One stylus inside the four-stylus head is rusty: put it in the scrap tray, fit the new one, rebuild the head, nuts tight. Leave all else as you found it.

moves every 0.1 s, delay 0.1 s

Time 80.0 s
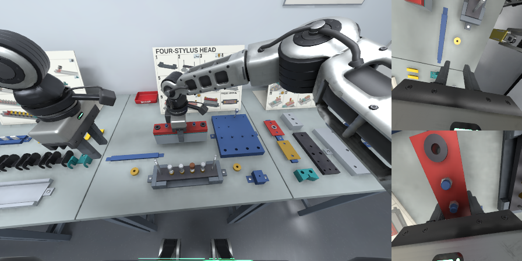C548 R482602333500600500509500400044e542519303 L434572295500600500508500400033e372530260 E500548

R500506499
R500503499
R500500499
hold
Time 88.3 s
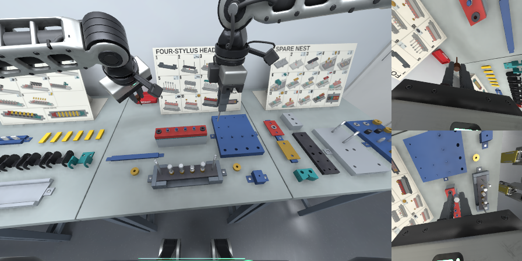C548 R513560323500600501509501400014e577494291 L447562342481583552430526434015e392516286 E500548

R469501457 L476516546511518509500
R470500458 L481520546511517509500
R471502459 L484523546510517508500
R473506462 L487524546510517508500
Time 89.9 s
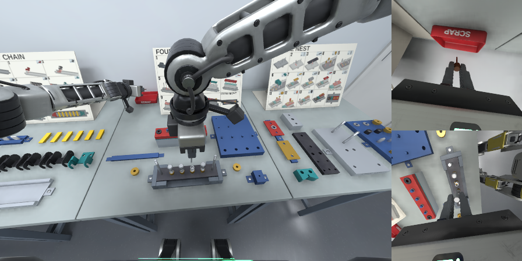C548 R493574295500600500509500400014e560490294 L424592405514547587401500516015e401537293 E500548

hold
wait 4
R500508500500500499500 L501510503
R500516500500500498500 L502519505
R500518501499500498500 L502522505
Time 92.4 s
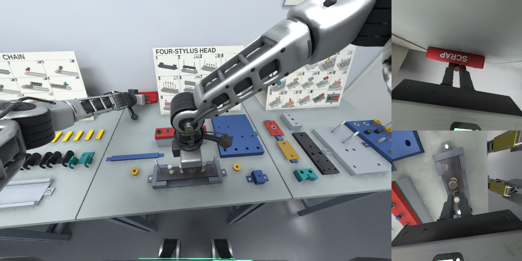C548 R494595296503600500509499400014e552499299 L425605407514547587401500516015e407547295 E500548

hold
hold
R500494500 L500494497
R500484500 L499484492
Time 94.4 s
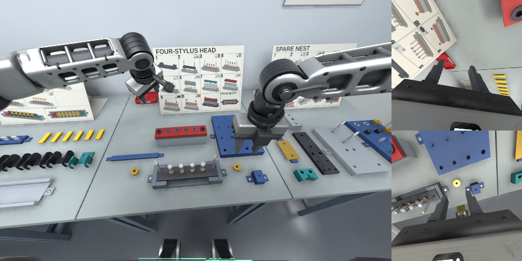C548 R533585302500600500600500503042e600510284 L453573358481587545441526424059e403527295 E500548

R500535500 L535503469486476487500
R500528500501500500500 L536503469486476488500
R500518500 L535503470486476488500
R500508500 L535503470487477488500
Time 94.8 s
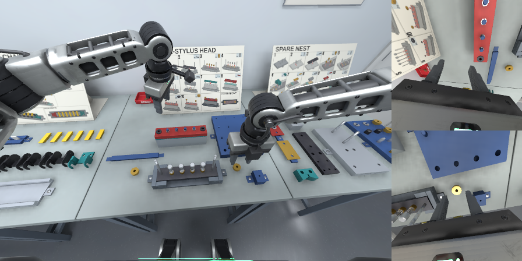C548 R533600302500600500600500509042e598518288 L468574344487597519477516404059e412529300 E500548

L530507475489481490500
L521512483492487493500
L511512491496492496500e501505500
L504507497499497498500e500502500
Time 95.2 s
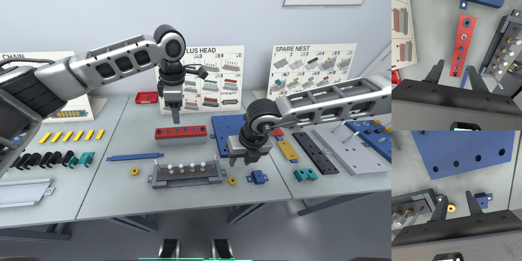C548 R533603302500600500600500509042e598519288 L481577334498600501506501400059e418534302 E500548

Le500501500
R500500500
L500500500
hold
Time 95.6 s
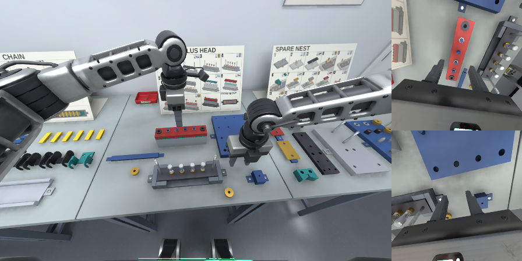C548 R533602302500600500600500509042e598519288 L482579333500600500509500400059e418534301 E500548

hold
R501499489500496500500 L500508500
R502498476500492500500e503496496 L500516500
R502498469500488500500 L499519499
R502498467500486500500 L499519499500501500500
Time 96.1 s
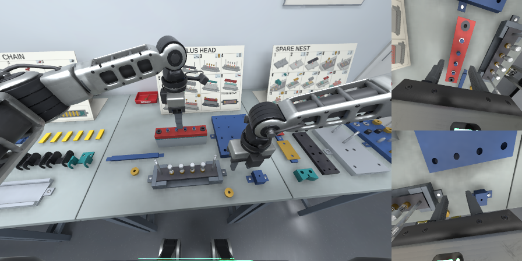C548 R534602297500600501599500515042e599518287 L482582333500600500509500400059e418536301 E500548

R499499474500486500500 L500519500
R495501482499487500500 L499519500
R493502488499487500500 L499519500
R492501492500487500500 L500519500
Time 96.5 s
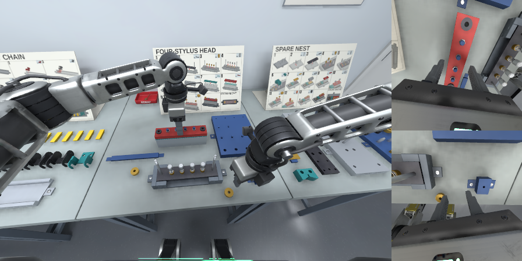C548 R533602286500600500594500535042e599518287 L482591333500600500508500400059e417540301 E500548

R492501494500487500500 L500519500
R492502495500488500500 L500519500
R492502496500488500500 L500519500
R491502497500488500500 L500518500
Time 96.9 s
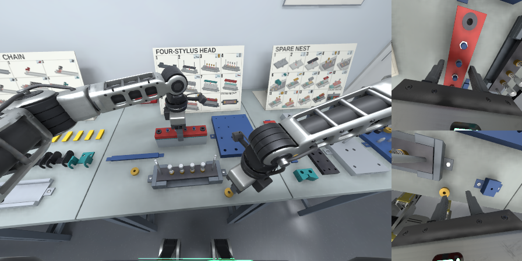C548 R530602283500600500585500552042e595518290 L481599333500600500508500400059e417545300 E500548

R491502498500488500500 L500517500
R492502498500488500500e488497507 L500515500
R492503497500489500500 L500510500
R492504497500489500500
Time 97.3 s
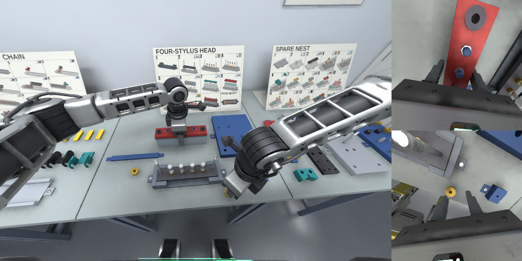C548 R526603282500600500574500567042e590518293 L482606333500600500508500400059e418548299 E500548

R493507498500490500500
R494511498500492500500
R497515499
R499516500
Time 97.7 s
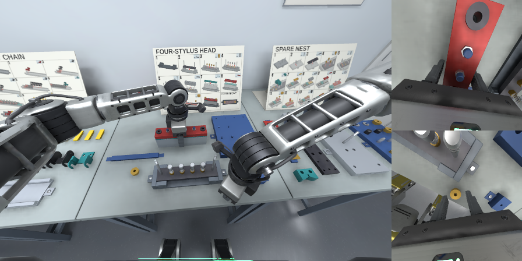C548 R523607281500600500563500577042e586520296 L482607333500600500508500400059e418549299 E500548

R500510500
hold
hold
R501500500500500500460 L500500500500500500460
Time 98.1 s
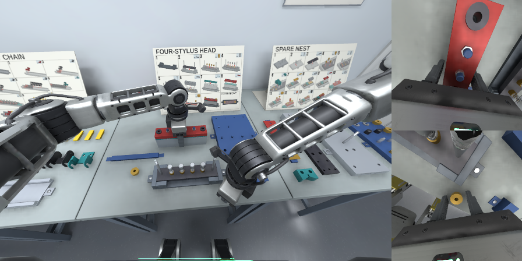C548 R523611281500600500563500578042e584523297 L482607333500600500508500400059e418549299 E500548

R501500500500500500460 L500500500500500500460
R500500500500500500466 L500500500500500500460
L500500500500500500490
L500500500500500500490
L500500500500500500490
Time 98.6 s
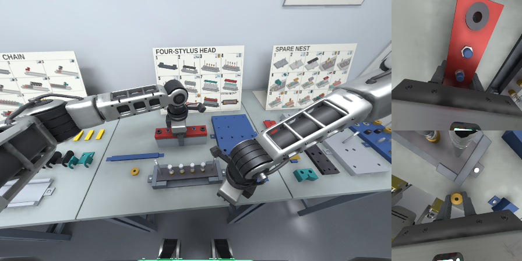C548 R523611281500600500563500578025e585523297 L482607333500600500508500400044e418549299 E500548

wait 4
R500491500 L500495500
R500481500 L500489500
R502473501 L500480500
R505470502 L502471501e499484504
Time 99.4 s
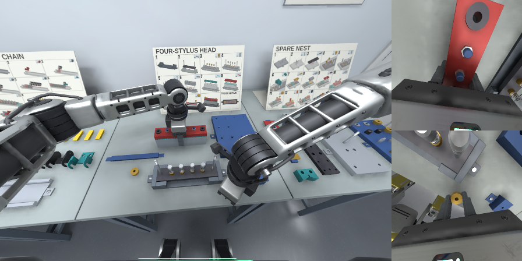C548 R523605280500600500563500578025e586520296 L481606332500600499508499400044e418548298 E500548

R511473507 L502464500e500480505
R516478512 L501454500
R519481514 L500450500
R520482514 L500451499
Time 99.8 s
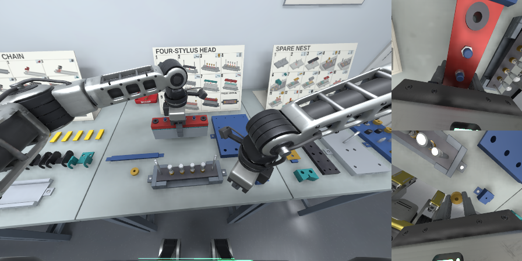C548 R528594285500600500563500578025e593512290 L482591332500600500508500400044e417541300 E500548

R520482514 L501454495
R520483514 L503456489
R518485512e515494482 L505464479e498481500
R514488510 L506472471
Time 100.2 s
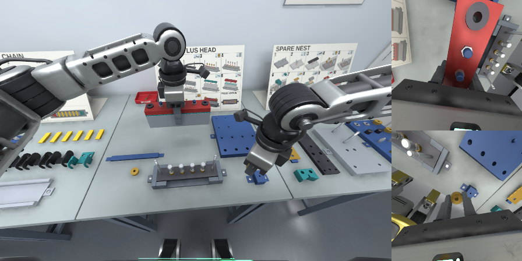C548 R537587291500600500563500578025e604510280 L482573329500600500508500400044e417533301 E500548

R508493505e505498493 L506483466e494483498
L506490463e494487498
R500499500 L506494462e497494499
Re500500500 L507495462e501498500
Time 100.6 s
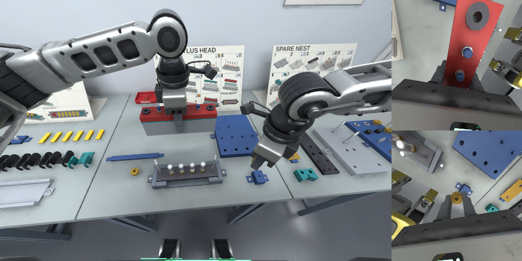C548 R540584293500600500563500578025e607508276 L485568314500600500508500400044e415527301 E500548

Re500499500 L508496462e504499501
L508497464e506497502
L506502471e505501502
Re500500500 L504507480e503505501
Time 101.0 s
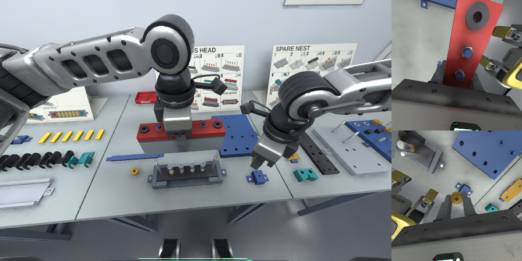C548 R540584293500600500563500578025e607508276 L488569299500600500508500400044e417527301 E500548

L502510490e501506501
L501508497e500505500
L500503499e499501500
Le499498500
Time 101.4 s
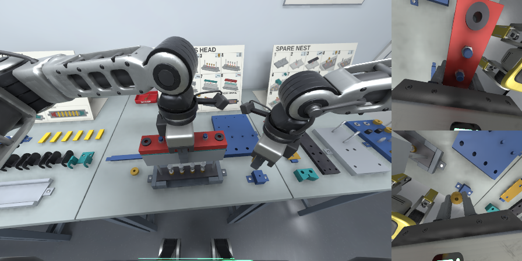C548 R540584293500600500563500578025e607508276 L489574295500600500508500400044e418530301 E500548

hold
hold
L501497500
L501500500
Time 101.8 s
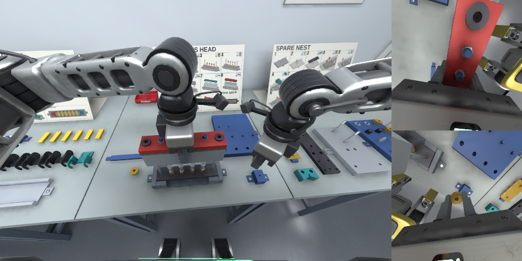C548 R540583293500600500563500578025e607508276 L488574295500600500508500400044e417529301 E500548

L500502500
L500502500
L500502500
L500501499
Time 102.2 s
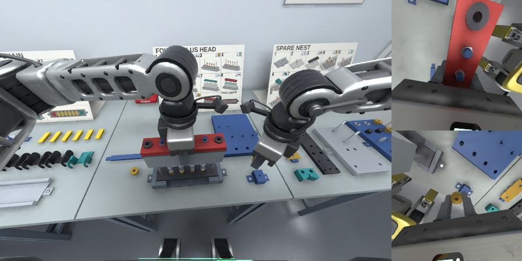C548 R540583293500600500563500578025e607508276 L489576295500600500508500400044e417531301 E500548

L500501499
L500502500
L500502500
L500501499
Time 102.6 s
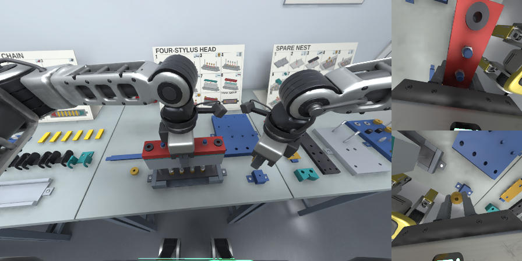C548 R540583293500600500563500578025e607508276 L489579295500600500508500400044e417532301 E500548

hold
L500496500
L500495500
hold
L500496499
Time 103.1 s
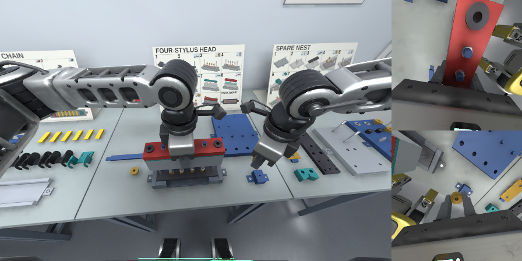C548 R540583293500600500563500578025e607508276 L489581295500600500508500400044e417533301 E500548

L500501500
L500506500
L500508499
L500509499
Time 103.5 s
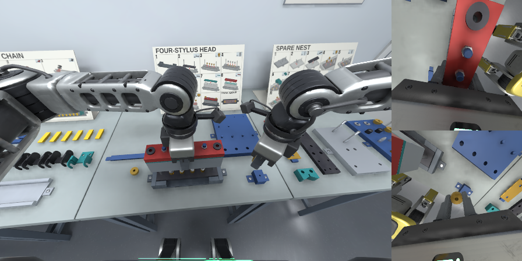C548 R540583293500600500563500578025e607508276 L489584295500600500508500400044e417535301 E500548

L500509499
L500508500
L500508499
L500508499
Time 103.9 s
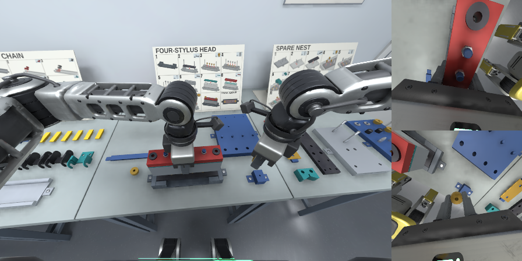C548 R540583293500600500563500578025e607508276 L489590295500600500508500400044e417538300 E500548

L500508499
L500508500
L500508500
L500508499
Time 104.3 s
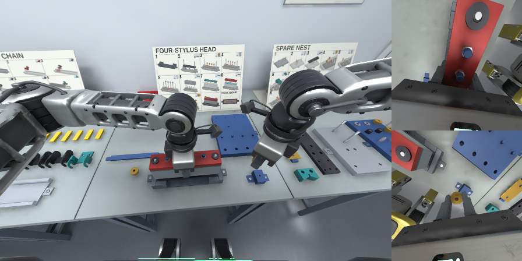C548 R540583293500600500563500578025e607508276 L489596295500600500508500400044e417541300 E500548

L500503499
hold
hold
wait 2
L500501500500500500512
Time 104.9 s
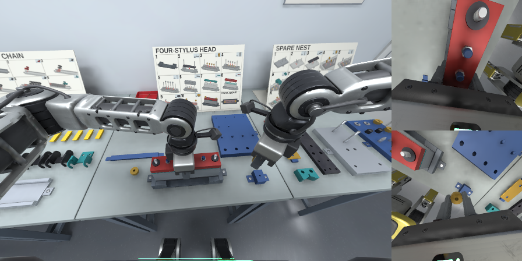C548 R540583293500600500563500578025e607508276 L489598295500600500508500400044e416543300 E500548

hold
hold
hold
R500500500 L500494499
L500482499
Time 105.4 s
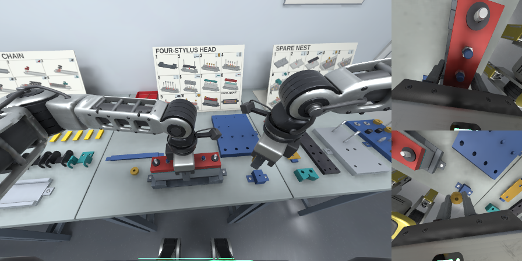C548 R540584293500600500563500578025e607508276 L489598295500600500508500400056e416543300 E500548

L500467500e501480503
L500455500e502471504
L498449500500493500486
L494449500500481500500
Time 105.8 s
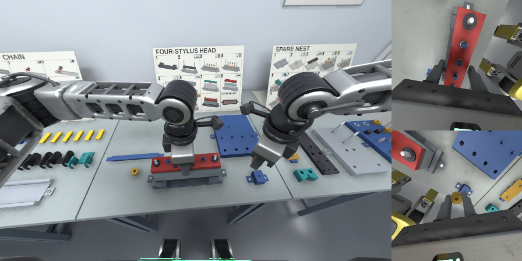C548 R540584293500600500563500578025e607508277 L489586295500600500508500400056e417536301 E500548

L481460501500471500500
L462480503499465500500
L449495504499463500500
L445500503499463500500
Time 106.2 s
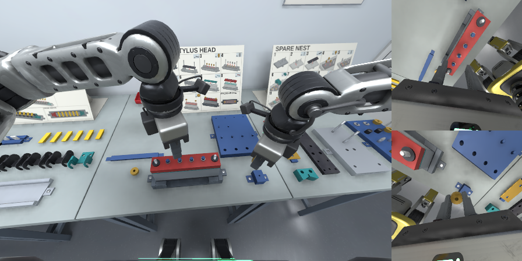C548 R540584293500600500563500578025e607508276 L480569296500600500546500411042e408527298 E500548

L445500503500463501500
L445500504500464501500
L450508503500463500500
L457521503500460500500
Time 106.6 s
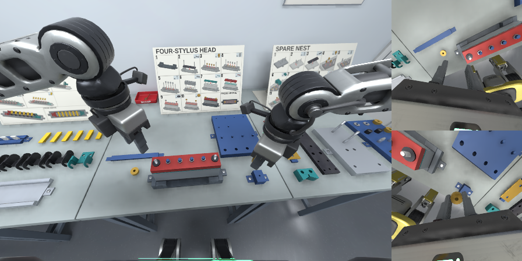C548 R540584293500600500563500578025e607508276 L456569297500600500586500449042e386528282 E500548

L470534502499463501500
L486544501499470501500e491511485
L497547501500480501500
L500544500501491500500
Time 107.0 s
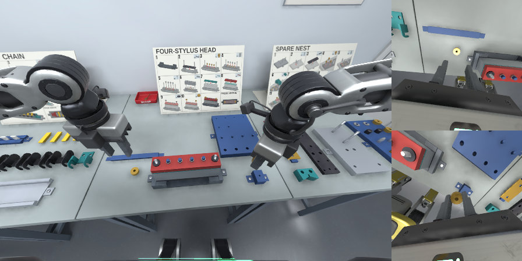C548 R540584293500600501563500578025e607508276 L443583298500600499600500501042e377533269 E500548

L501538500
L500531500
L501521500
L500509500
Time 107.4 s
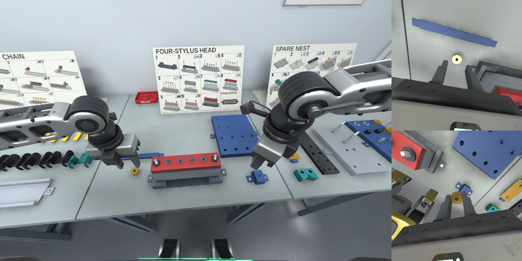C548 R540584293500600500563500578025e607508276 L442600298500600500600500509042e377539268 E500548

L500502500
hold
hold
L500508500
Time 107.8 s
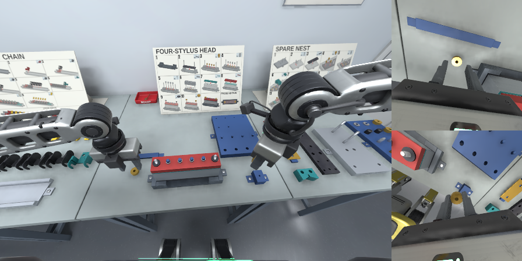C548 R540584293500600500563500578025e607508277 L443602298500600500600500509042e377540268 E500548

L499517500
L499520500
L500516501
L501510500
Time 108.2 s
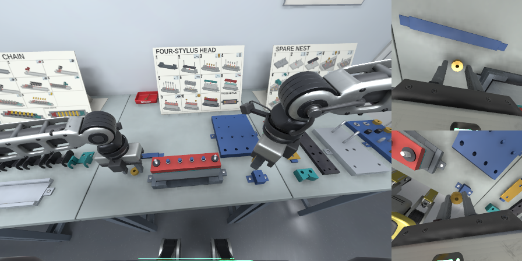C548 R540584293500600500563500578025e607508277 L442609298500600500600500509042e377542268 E500548

L500503500
hold
L500499500500500500460
L500500500500500500460
